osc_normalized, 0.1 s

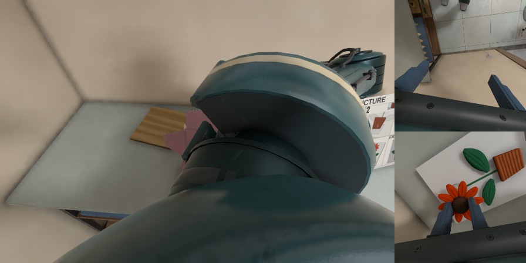R 40 -721 79, 1 0 -100, -10 100 -1, 29. L 381 167 482, 0 0 -100, 0 100 0, 110. Base. Head -66 48. Camera 61 -72 625, 27 -61 -74, -91 -41 0

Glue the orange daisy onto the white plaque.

[-0.011, -0.008, -0.018, 0.008, 0.000, -0.014, 0.57, 0.000, 0.000, 0.000, 0.000, 0.000, 0.000, -1.00, 0.000, 0.000, 0.000, 0.000, 0.000]
